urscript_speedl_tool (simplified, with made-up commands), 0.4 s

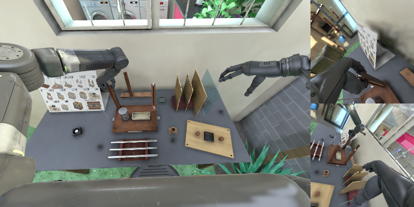R 331 336 330, -17 98 12, -82 -21 53, 96, tips 15 -12 123, 21 106 124, 4 106 125, -13 107 122, -28 104 102. L -267 472 451, -1 100 -3, 100 1 1, 17, tips 17 -29 124, 24 -62 125, 6 -62 125, -10 -43 56, -22 -42 51. Base. Head -2 54. Camera 710, 0 81 58, 100 0 0

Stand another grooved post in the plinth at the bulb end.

right: speedl(in_tool([0.000, 0.000, 0.000, 0.00, 0.00, 0.00]), a=5)
right: rq_move(0)
right: set_thumb([0.000, 0.000, 0.000])
right: set_index([0.000, 0.000, 0.000])
right: set_middle([0.000, 0.000, 0.000])
right: set_ring([0.000, 0.000, 0.000])
right: set_little([0.000, 0.000, 0.000])
left: speedl(in_tool([0.003, -0.001, 0.006, 0.07, 0.07, -0.01]), a=5)
left: rq_move(247)
left: set_thumb([0.000, 0.000, 0.000])
left: set_index([0.000, 0.000, 0.000])
left: set_middle([0.000, 0.000, 0.000])
left: set_ring([0.000, 0.000, 0.000])
left: set_little([0.000, 0.000, 0.000])
set_base([0.000, 0.000, 0.000])
set_head([0.00, 0.00])
